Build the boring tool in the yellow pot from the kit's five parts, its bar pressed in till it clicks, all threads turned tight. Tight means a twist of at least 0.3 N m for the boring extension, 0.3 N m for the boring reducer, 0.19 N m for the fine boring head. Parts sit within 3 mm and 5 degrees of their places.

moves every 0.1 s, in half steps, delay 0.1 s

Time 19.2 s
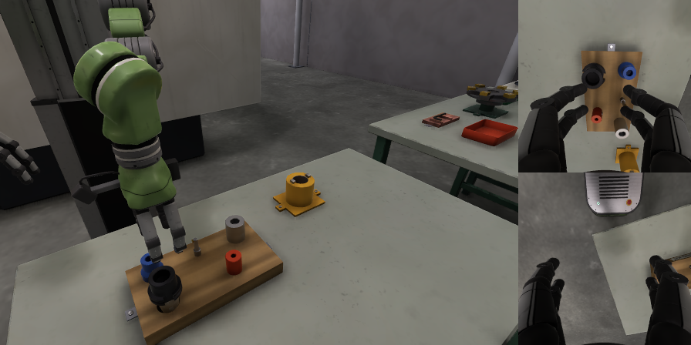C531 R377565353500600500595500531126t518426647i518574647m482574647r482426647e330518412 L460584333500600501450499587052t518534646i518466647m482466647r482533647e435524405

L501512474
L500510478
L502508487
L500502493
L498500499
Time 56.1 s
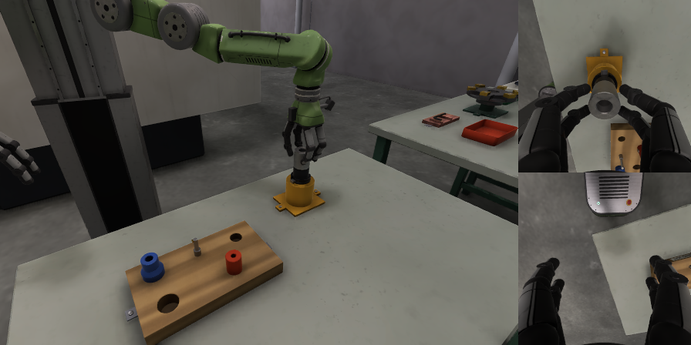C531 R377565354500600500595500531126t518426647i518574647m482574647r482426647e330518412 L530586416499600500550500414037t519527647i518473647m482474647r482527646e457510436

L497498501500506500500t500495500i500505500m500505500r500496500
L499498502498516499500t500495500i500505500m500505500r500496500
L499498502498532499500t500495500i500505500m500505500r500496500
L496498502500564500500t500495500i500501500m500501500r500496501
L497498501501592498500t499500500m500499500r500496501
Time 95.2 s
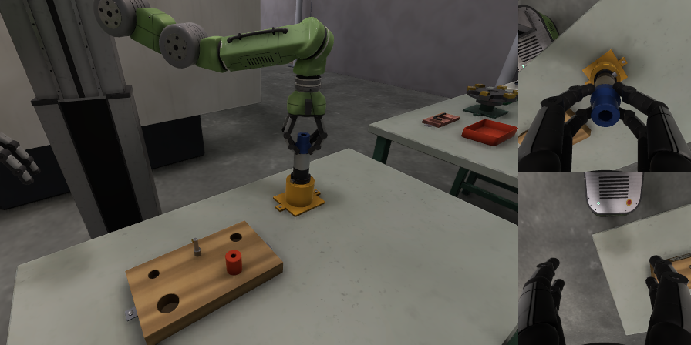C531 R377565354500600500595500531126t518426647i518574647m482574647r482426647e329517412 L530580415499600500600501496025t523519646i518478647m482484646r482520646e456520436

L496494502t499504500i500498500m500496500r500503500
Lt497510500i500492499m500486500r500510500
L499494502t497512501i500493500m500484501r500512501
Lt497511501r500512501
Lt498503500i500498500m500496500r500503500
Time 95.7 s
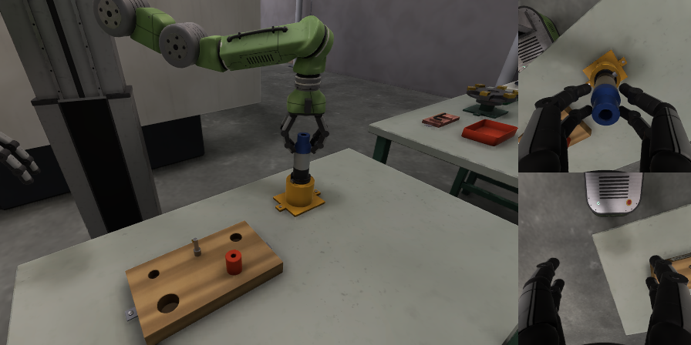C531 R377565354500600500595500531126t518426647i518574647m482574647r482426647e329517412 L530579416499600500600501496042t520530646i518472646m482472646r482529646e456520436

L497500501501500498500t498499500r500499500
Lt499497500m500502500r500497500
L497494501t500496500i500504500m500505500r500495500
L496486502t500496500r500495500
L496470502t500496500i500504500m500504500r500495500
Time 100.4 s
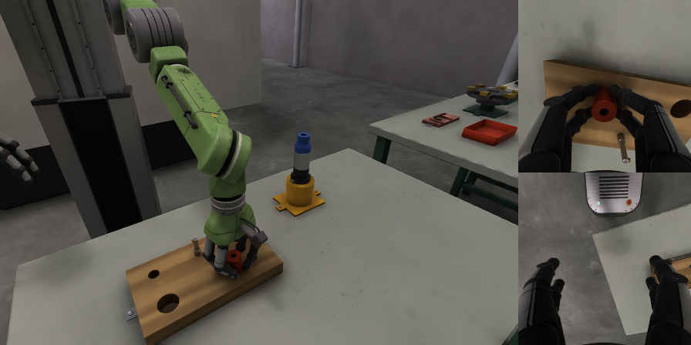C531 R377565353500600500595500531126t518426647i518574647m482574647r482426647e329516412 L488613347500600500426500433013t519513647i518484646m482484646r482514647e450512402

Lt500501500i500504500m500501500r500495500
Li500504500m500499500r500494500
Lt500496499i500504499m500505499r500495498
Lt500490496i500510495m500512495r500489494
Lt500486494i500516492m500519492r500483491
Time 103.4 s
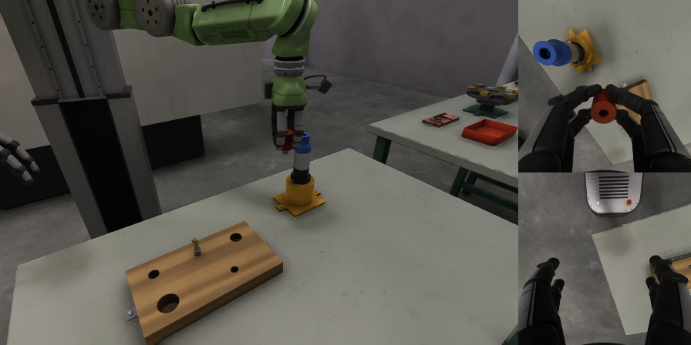C531 R377566354500600500595500531126t518426647i518574647m482574647r482426647e329515413 L519565396500600500518500402004t519508645i518488645m482488645r482509646e449503431

Re501500498 L541460568500466500500e522472515
L539466567502468501500
L535474562503474499500
L529488553501482498500
L520500538
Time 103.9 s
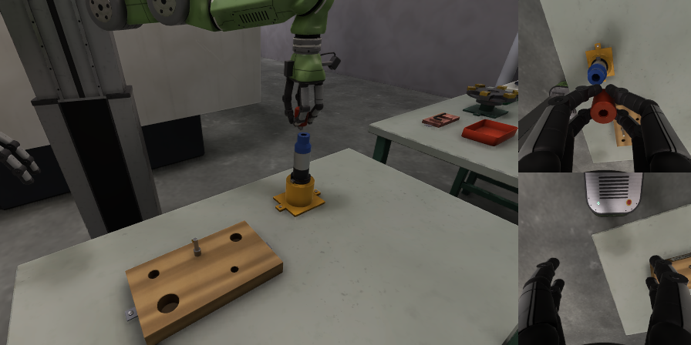C531 R378565354500600500595500531126t518426647i518574647m482574647r482426647e329515412 L529559412500600500542500409004t519508645i518488645m482488645r482509646e455496435

L512510525
L503510514
L498506506
L497500501500498500500
hold
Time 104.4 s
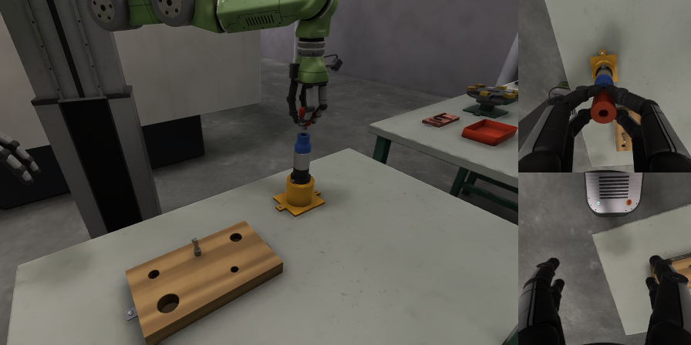C531 R377565354500600500595500531126t518426647i518574647m482574647r482426647e329515412 L531561416500600500543500410004t519508645i518488645m482488645r482509646e456498436

hold
hold
Re500490500 L497502501
L496508502
L496510502
L496512502
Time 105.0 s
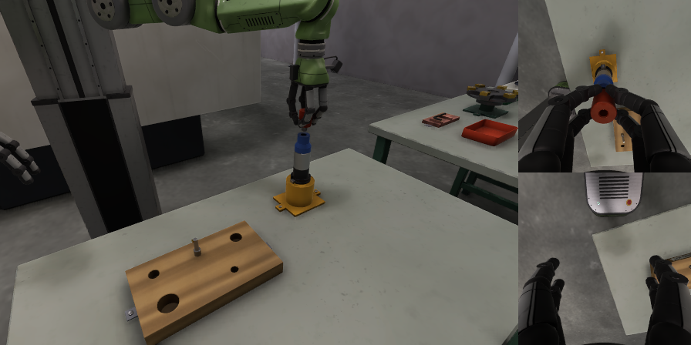C531 R377565354500600500595500531126t518426647i518574647m482574647r482426647e329513413 L530563416500600500544500410004t519508645i518488645m482488645r482509646e456498436

L499508502
L499508502
L499506502
L497506501
L497504501
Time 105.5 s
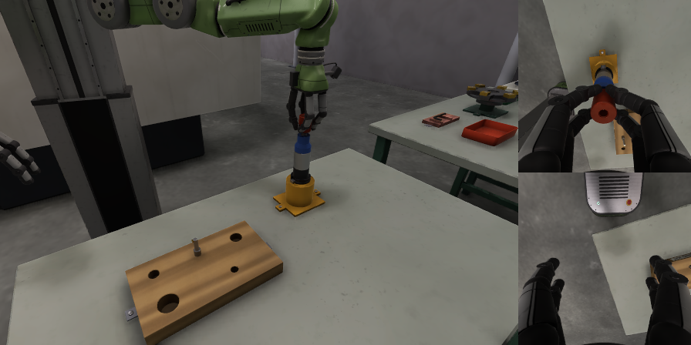C531 R377565354500600500595500531126t518426647i518574647m482574647r482426647e329513413 L531566416500600500544500410004t519508645i518488645m482488645r482509646e456499436

L496504502
hold
hold
L497496501
hold
L497496501500504500500
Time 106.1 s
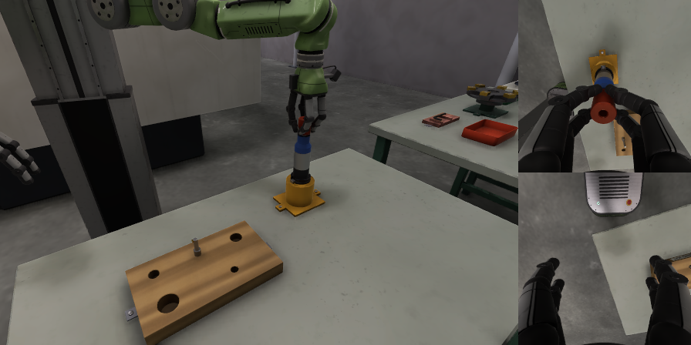C531 R377565354500600500595500531126t518426647i518574647m482574647r482426647e329513413 L531567416500600500544500410003t519508645i518489645m482488645r482509646e456499436

L497496501500524500500
L498496499500548500500
L497496501500578500500
L497496501500600500500
L496496499500612500500
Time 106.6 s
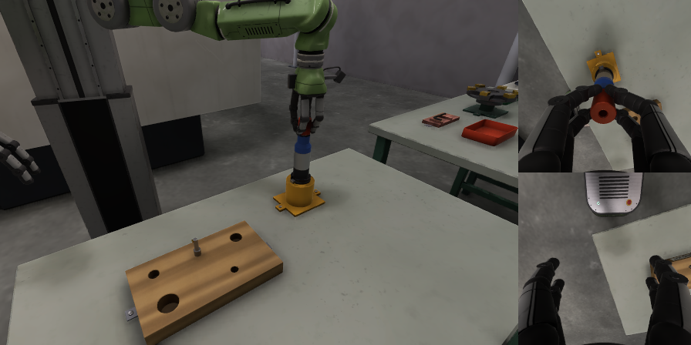C531 R377565354500600500595500531126t518426647i518574647m482574647r482426647e329513413 L530567416500600500504500400003t519507645i518488645m482488645r482509646e456501436

L496496499500614500500
L497496501500614500500
L496496502499614502500
L496496502499612502500
L496496502500612500500
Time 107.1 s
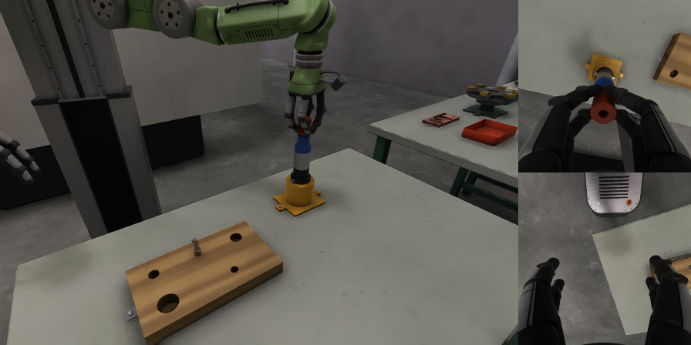C531 R377565354500600500595500531126t518426647i518574647m482574647r482426647e329513413 L530567416500600500424500435003t519507645i518488645m482488645r482509646e456504436

L496496502500614500500
L496496502500614500500
L496496502500614500500
L496496502500614500500
L496496502500612500500
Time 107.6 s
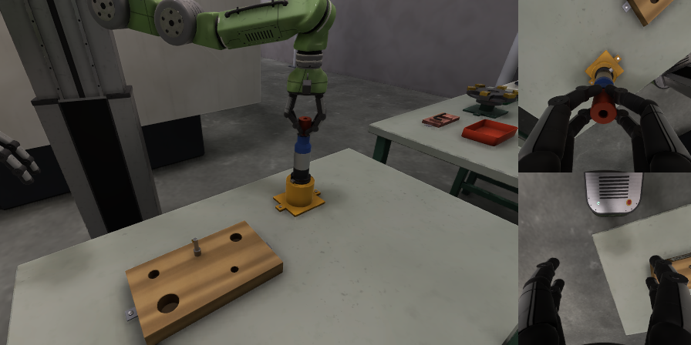C531 R378565354500600500595500531126t518426647i518574647m482574647r482426647e329513413 L530567416500600500408500538003t519507645i518488645m482488645r482509646e455509437

L498496503500612500500
L498496503500614500500
L498496503500614500500
L499496502500614500500
L499496502500614500500
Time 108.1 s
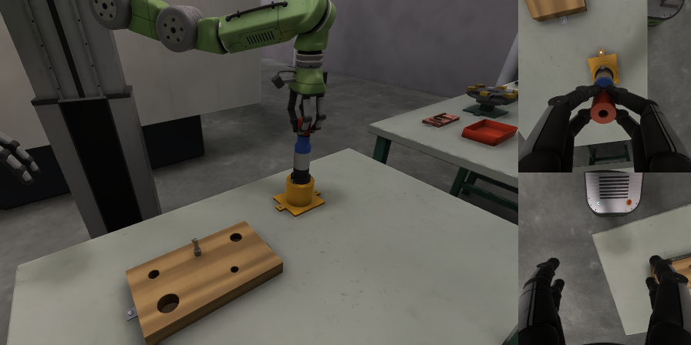C531 R377565353500600500595500531126t518426647i518574647m482574647r482426647e329513413 L530567416500600500482500598003t519507645i518488645m482488645r482509646e456512437

L499494502500612500500
L499496502500612500500
L499496502501614498500
L499494502501614498500
L499494502500614500500
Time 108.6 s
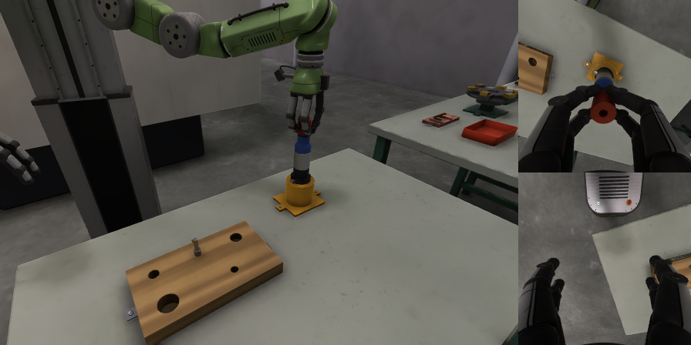C531 R377565353500600500595500531126t518426647i518574647m482574647r482426647e329513413 L531567416500600500573500568003t519507645i518488645m482488645r482509646e457516436

L500494500500614500500
L498494499498612499500
L498494499500614500500
L498494499500614500500
L498494499500614500500
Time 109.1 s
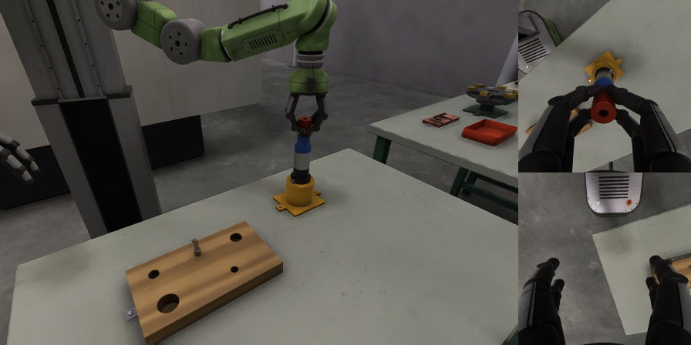C531 R377565354500600500595500531126t518426647i518574647m482574647r482426647e329513413 L531567416500600501597500475003t519507645i518488646m482488645r482509646e458519436

L498494499500614500500
L498494499500606500500
L497494501498568499500
L497494501498528499500
hold
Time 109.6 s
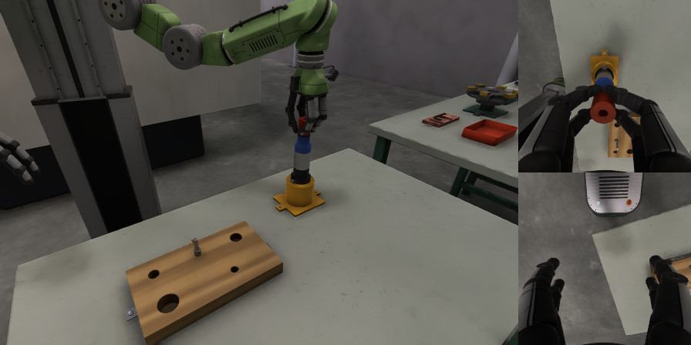C531 R377565354500600500595500531126t518426647i518574647m482574647r482426647e329513413 L531567416500600500549500413003t519507645i518488646m482488645r482509646e458521436

hold
L497496501
L496496502500498500500t499496497i500510495m500510495r500490495
L496498502500496500500t499505500i500500499m500501499r500501499
L496498502500494500500t499511501i500494501m500494501r500509501
L496498502500484500500t500511502i500492502m500493502r500510501
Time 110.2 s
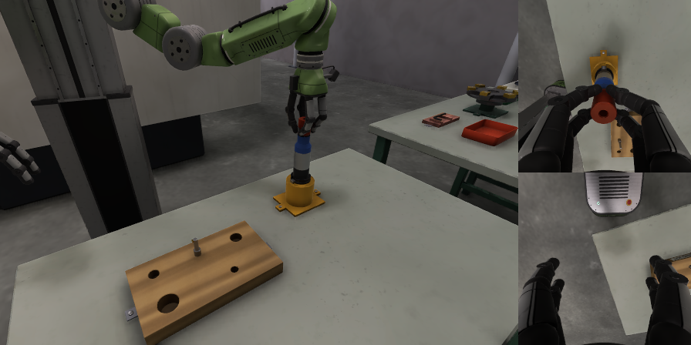C531 R377565354500600500595500531126t518426647i518574647m482574647r482426647e329513413 L531567416500600500550500413008t519511645i518487645m482486645r482511646e458521436

L496498502500468500500t500510501i500492501m500493501r500510501
L496500502500436500500t500504501i500494501m500494501r500506501
L496498502500404500500t500501500i500498500m500498500r500501500
L496498502500388500500t500499500i500501500m500501500
L497498501500386500500
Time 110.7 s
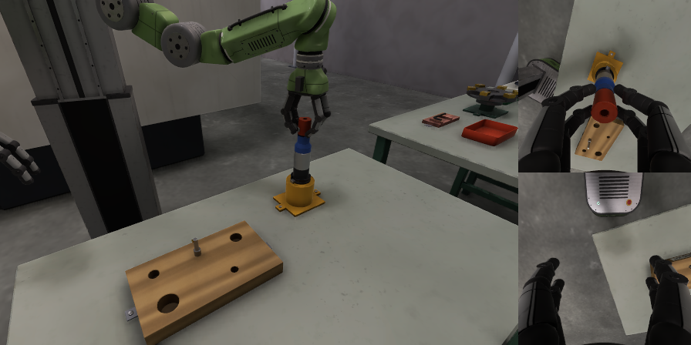C531 R377565354500600500595500531126t518426647i518574647m482574647r482426647e329513413 L530567416500600500591500459024t519520647i518480647m482480647r482520647e457519436

L497500501500386500500t500499500i500501500
L497498501498384499500
L496498502498384499500
L498498503500384500500
L499498502500386500500
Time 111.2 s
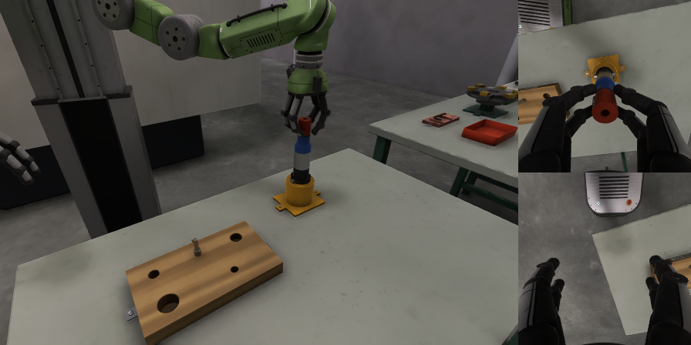C531 R377565354500600500595500531126t518426647i518574647m482574647r482426647e329513413 L530567416500600500583500556023t519519647i518481647m482481647r482520647e456515436

L497498501500386500500
L497498501500386500500
L497498501500384500500e500490500
L497498501500384500500
L496498502500384500500
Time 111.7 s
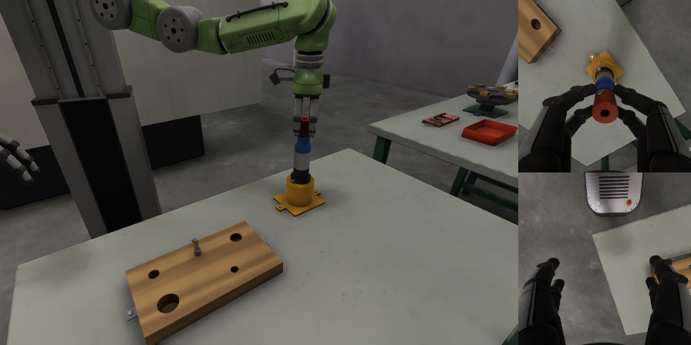C531 R377565354500600500595500531126t518426647i518574647m482574647r482426647e329514413 L530568416500600500495500600022t519519647i518481647m482481647r482520647e456511436

L496496502500386500500
L499498502498386499500
L499498502498384499500
L497498501500384500500
L497498501500384500500
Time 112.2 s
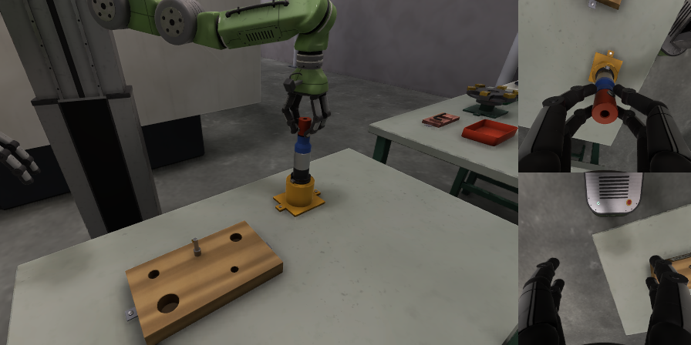C531 R377565354500600500595500531126t518426647i518574647m482574647r482426647e329514413 L530567416500600500418500557022t519519647i518481647m482481647r482520647e456507436

L497498501500384500500
L496498502500384500500
L498496503501386498500e500488500
L499496502501386498500
L497498501500384500500
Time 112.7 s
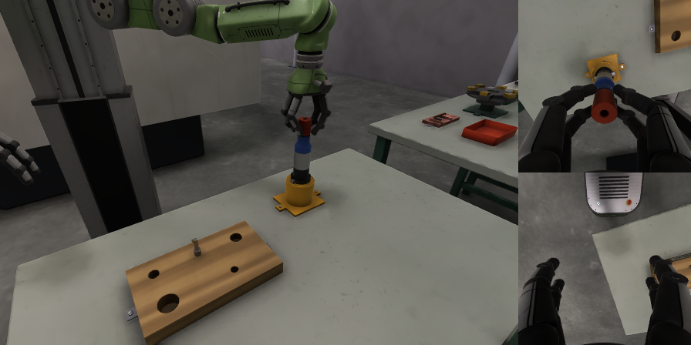C531 R377565354500600500595500531126t518426647i518574647m482574647r482426647e329514413 L530567416500600500409500459022t519519647i518481647m482481647r482520647e456503436

L497498501498384499500
Re500498500 L497498501500384500500e499500502
L497498501500386500500
L497498501500384500500e500498500
Re500498500 L499496502501384498500e500500500
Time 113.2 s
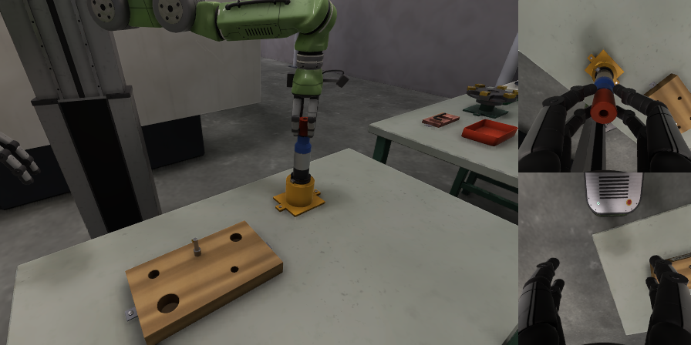C531 R377565354500600500595500531126t518426647i518574647m482574647r482426647e329513413 L530567416500600500497500400022t519519647i518481647m482481647r482520647e456500436

L498498503501392498500
L497498501500430500500
hold
L497498501500496500500
hold
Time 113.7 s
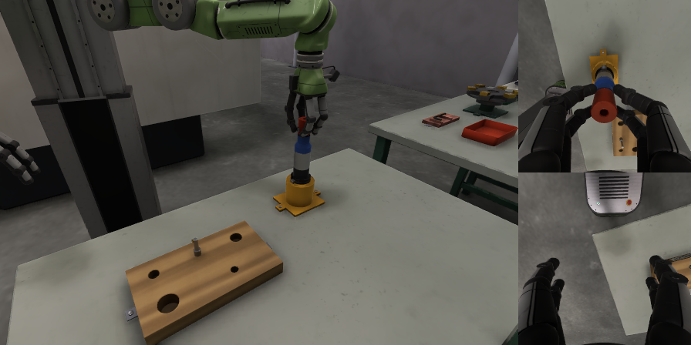C531 R377565354500600500595500531126t518426647i518574647m482574647r482426647e329513413 L530568416500600500547500412022t519519647i518481647m482481647r482520647e456499436

Lt500497500i500503500m500503500r500497500
Lt500495500i500505500m500505500r500495500
Lt500495500i500505500m500505500r500495500
L498498503500502500500t500495500i500505500m500505500r500495500
L499498502500506500500t500495500i500505500m500505500r500495500
L497498501500516500500t500500499i500506500m500505500r500495500
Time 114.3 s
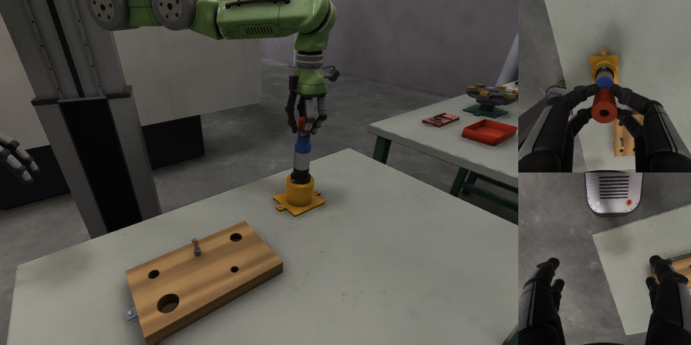C531 R377565354500600500595500531126t518426647i518574647m482574647r482426647e329513413 L530567416500600500545500411012t519514647i518486647m482487647r482514647e456499436

L497498501500532500500i500501500m500506500r500495500
L497498501498564499500t500501499m500507499r500499499
L497498501498596499500i500500499m500507499r500500499
L497498501500612500500t500499500i500506498m500505498r500495498
L500498500500616500500t500495498i500513495m500510495r500488496
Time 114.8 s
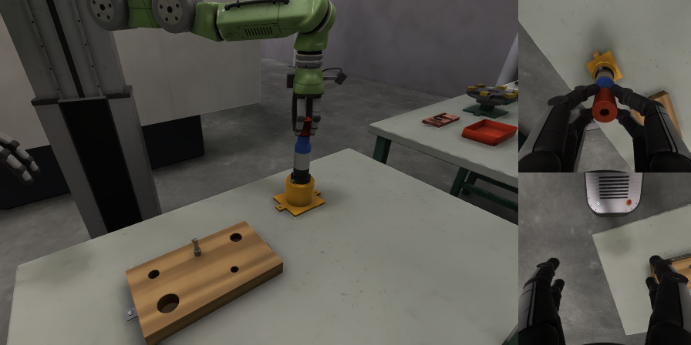C531 R377565354500600500595500531126t518426647i518574647m482574647r482426647e329513413 L530567416500600500485500401013t519515646i518485647m482490648r482513647e456502436

L500498500500616500500t500490496i500519492m500515492r500482493
L498498499498616499500t500489495i500520491m500517491r500482492
L498498499498616499500
L498496499500616500500m500515493r500484493
L498496499500616500500r500485493
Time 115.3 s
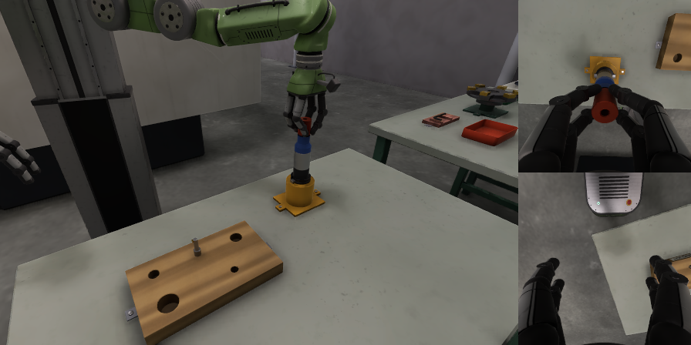C531 R378565354500600500595500531126t518426647i518574647m482574647r482426647e329513413 L530568416500600500408500462009t519513645i518488647m482492646r482509646e456505437

L498496499500616500500i500518492
L497496498500616500500
L497496498500616500500
L496496499500616500500
L496496499500616500500
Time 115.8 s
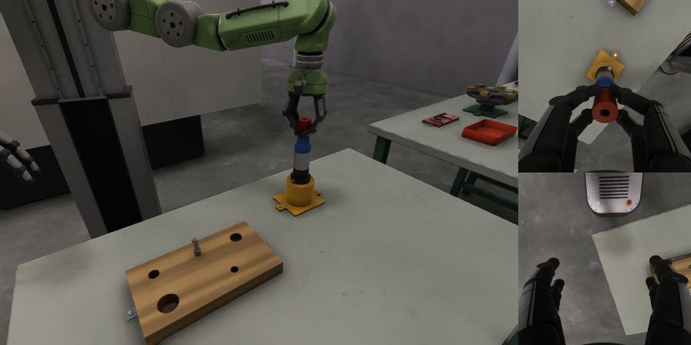C531 R378565354500600500595500531126t518426647i518574647m482574647r482426647e329513413 L531568416500600500419500559009t519513645i518488647m482492646r482509646e456509436

L496496499500616500500
L496496499500616500500
L496496502500616500500
L496496502500616500500
L496496502500616500500
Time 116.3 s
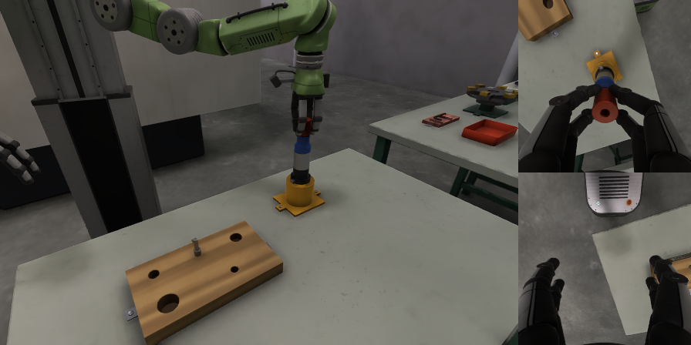C531 R378565353500600500595500531126t518426647i518574647m482574647r482426647e329513413 L531568416500600500508500600009t519513645i518488647m482492646r482509646e456513436

L496496502500616500500
L496494502500616500500
L496494502500614500500t499490496i501519491m501513494
L496496502501616498500
L498494503501616498500
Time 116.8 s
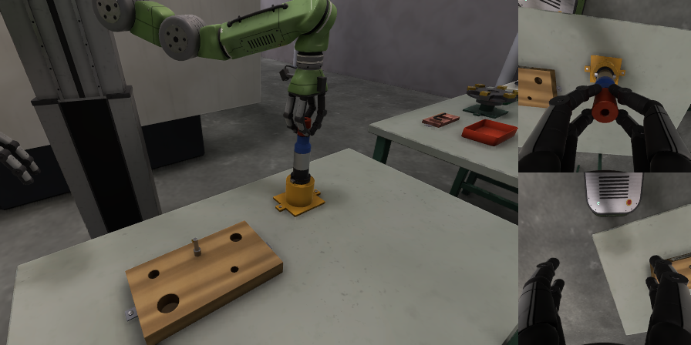C531 R377565353500600500595500531126t518426647i518574647m482574647r482426647e329513413 L530568416500600500590500544009t519513645i518488647m482492646r482509646e457517436

L498494503500616500500
L498494503500614500500
L498494503500614500500
L499494502500616500500
L499494502500616500500
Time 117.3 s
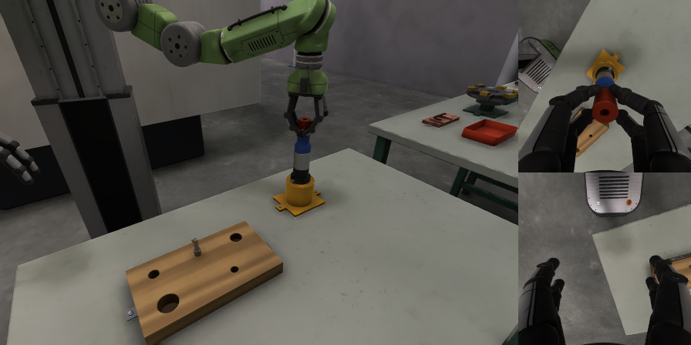C531 R377565353500600500595500531126t518426647i518574647m482574647r482426647e329513413 L530568416499600500585501447009t519513646i518488647m482492646r482509646e457520436

L499494502498608499500
L499494502498570499500
Li501519492m501513494r501486494
L499494502501504498500
hold
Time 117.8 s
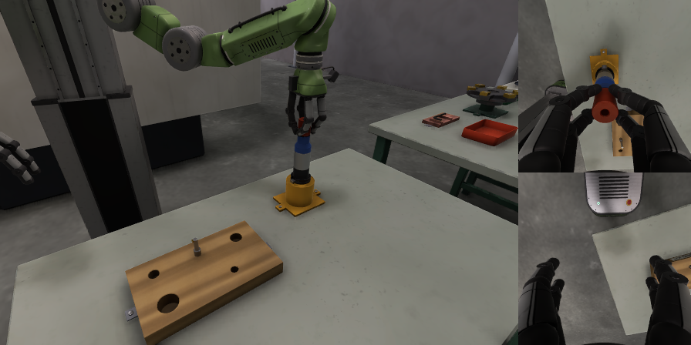C531 R377565354500600500595500531126t518426647i518574647m482574647r482426647e329513413 L530568416500600500547500412009t519513646i518488647m482492646r482509646e457522436

L499494502500500500500
hold
hold
Lt499492497i501514494m501510496r501489496
L499496502t500497499i500505498m500503499r500496499
L499496502498496499500t500501500i500499500m500499500r500501500
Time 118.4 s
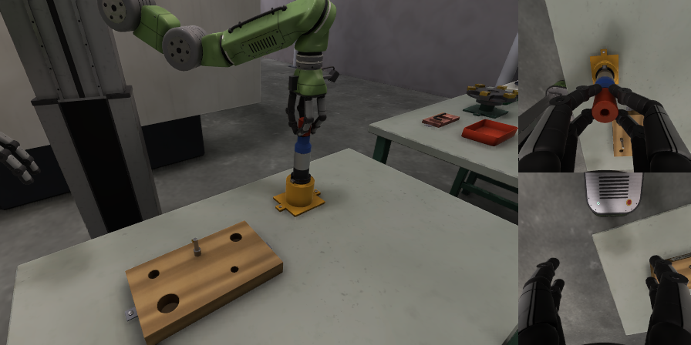C531 R377565354500600500595500531126t518426647i518574647m482574647r482426647e329513413 L530568416500600500547500412010t519513646i518488647m482492647r482509647e458522436

L499498502500492500500t500501500i500499500
L499498502500482500500t500502500i500499500m500499500r500502500
L499498502500468500500t500502500i500498500m500498500r500503500
L499498502500434500500t500506500i500494500m500494500r500507500
L499498502500404500500t499506500i500494499m500490499r500510500
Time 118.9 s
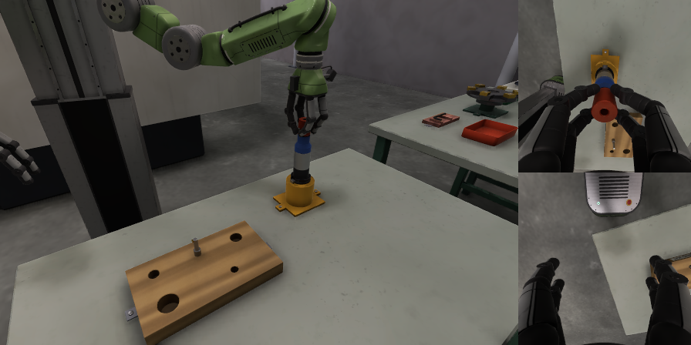C531 R377566353500600500595500531126t518426647i518574647m482574647r482426647e329513413 L530568416500600500567500426017t519517646i518484647m482488647r482512647e458521436

L498498503500388500500t499504501i500494499m500490499r500510500
L496500502500386500500t499500500i500498499m500494499r500505500
L496500502500386500500i500501500m500498500r500501500
L497498501501386498500m500501500
L497498501500386500500t500499500
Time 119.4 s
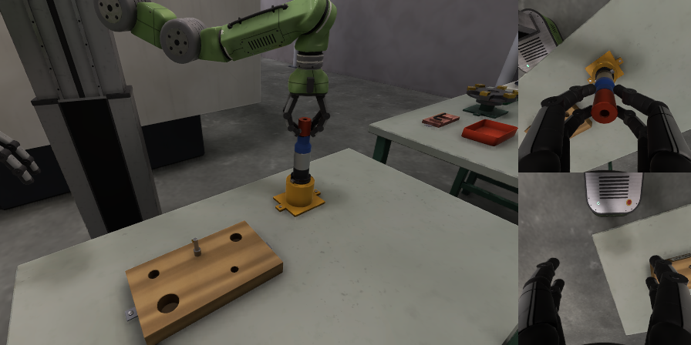C531 R377565354500600500595500531126t518426647i518574647m482574647r482426647e329513413 L530568416500600500599500516023t518519646i518480647m482480646r482520647e457517436

L497498501500386500500r500499500
L497498501500386500500
L497498501500386500500
L497498501500386500500
L498498503500386500500e500490500
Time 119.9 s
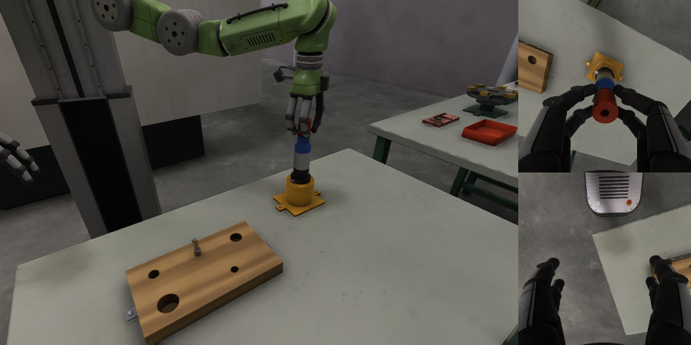C531 R377565354500600500595500531126t518426647i518574647m482574647r482426647e329513413 L530568416500600500538500592022t518519646i518481647m482481646r482519646e456512436

L498498503500388500500
L497498501498386499500
L497498501500386500500
L497496501500386500500
L499496502500386500500
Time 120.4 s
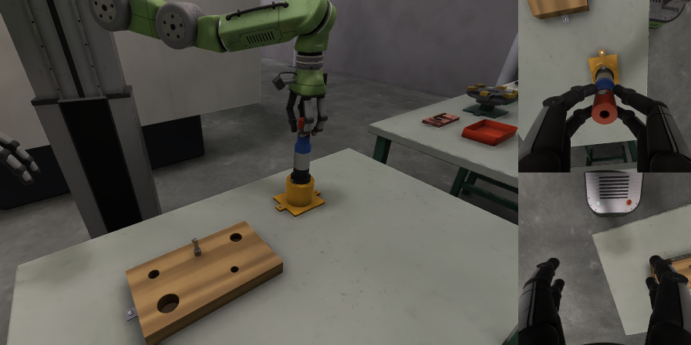C531 R377565354500600500595500531126t518426647i518574647m482574647r482426647e329513413 L530568416500600500443500582022t518519646i518481647m482481646r482519646e456508436

L497498501500386500500
L496498502501386498500
L497498501501388498500
L497498501500386500500e500490500
L499498502498386499500
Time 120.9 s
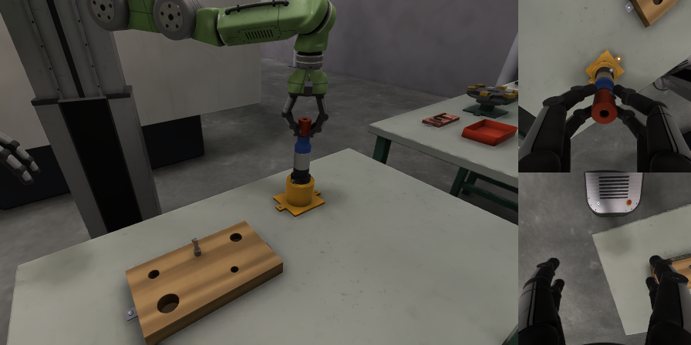C531 R377565354500600500595500531126t518426647i518574647m482574647r482426647e329513413 L530568416500600500400500496022t518519646i518481647m482481646r482519646e456504436

L499498502498386499500
L499498502500388500500
L497498501500386500500
Re500498500 L496498502500386500500e500500500
L497496501500386500500
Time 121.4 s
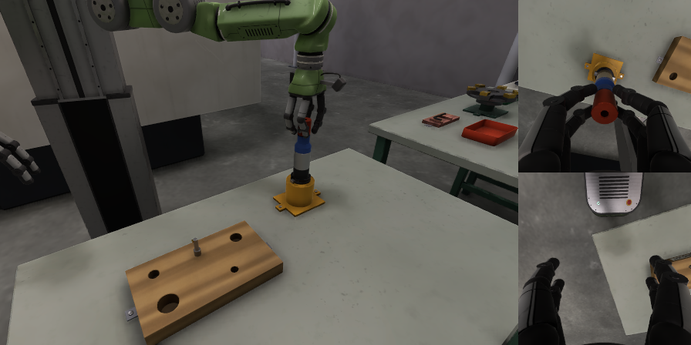C531 R377565354500600500595500531126t518426647i518574647m482574647r482426647e329513413 L530568416500600500450500413022t518519646i518481647m482481646r482519646e456501436

L497498501500394500500e500500500
L499496502501432498500
L497498501501472498500
hold
hold
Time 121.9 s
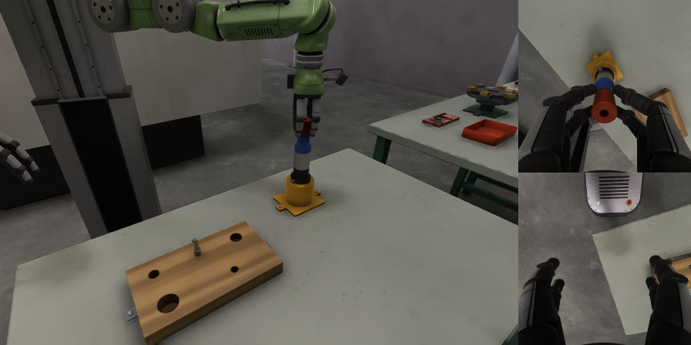C531 R377565354500600500595500531126t518426647i518574647m482574647r482426647e329513413 L530568416500600500499500400022t518519646i518481647m482481646r482519646e456501436

Lt500498500i500503500m500501500r500498500
Lt500496500i500505500m500504500r500495500
L498498503500502500500i500505500
L498498503500506500500t500496500i500505500r500495500
L497498501500516500500t500496501i500505500m500504501r500495500
L497498501500532500500t500496500i500502500r500498500
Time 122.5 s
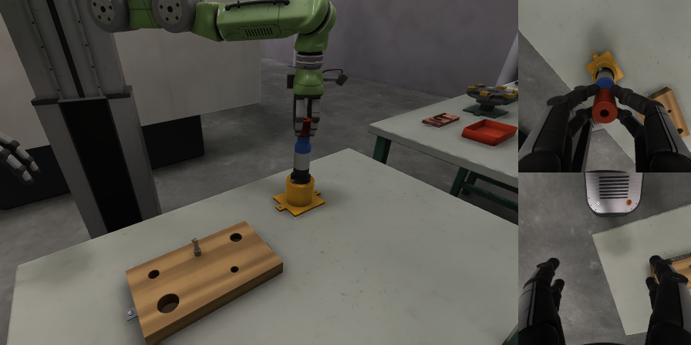C531 R377565354500600500595500531126t518426647i518574647m482574647r482426647e329513413 L530568416500600500494500400012t518514647i518486647m482485646r482514647e456501436

L497498501500564500500t500501500i500500499m500504501r500500499
L497498501500592500500t500499499i500503499m500501499r500498499
L496498502500608500500t500495498i500510497m500507497r500491497
L496498502499610502500t500490496i500516494m500513494r500485494
L497498501499612502500t500488495i500519492m500516493r500482493
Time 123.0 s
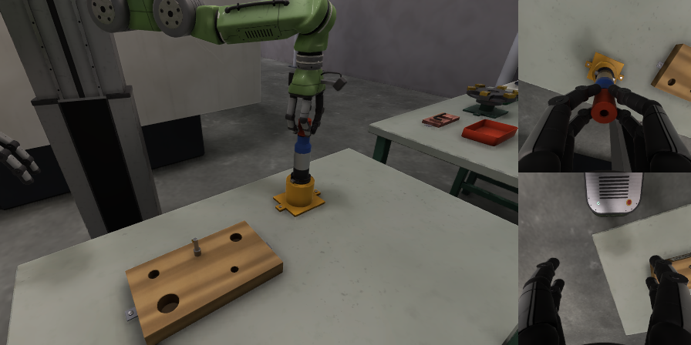C531 R377565354500600500595500531126t518426647i518574647m482574647r482426647e329513413 L530568416500600500433500426008t518512646i518488647m482488646r482512646e456503436

L497496501500612500500r500484493
L497496501498610499500
L497496501500610500500
L497496501500612500500
L497496501500612500500
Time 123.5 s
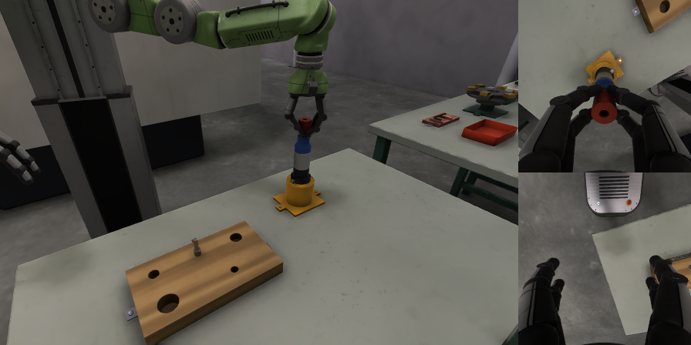C531 R377565354500600500595500531126t518426647i518574647m482574647r482426647e329513413 L530568416500600500401500514005t519510646i518489646m482489646r482510646e456507436

L497496501500612500500
L497496501500610500500
L497496501500610500500
L497496501500610500500
L497496501500612500500
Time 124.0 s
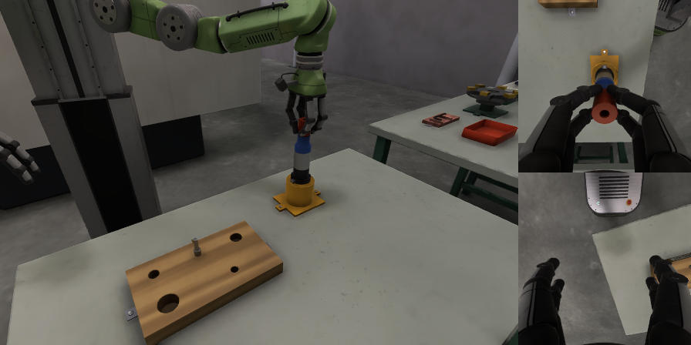C531 R377565354500600500595500531126t518426647i518574647m482574647r482426647e329513413 L530568416500600500466500594005t519510646i518489646m482489646r482510646e456511436

L497496501500612500500
L497496501500612500500
L497496501500612500500
L497496501500610500500
L497496501500608500500
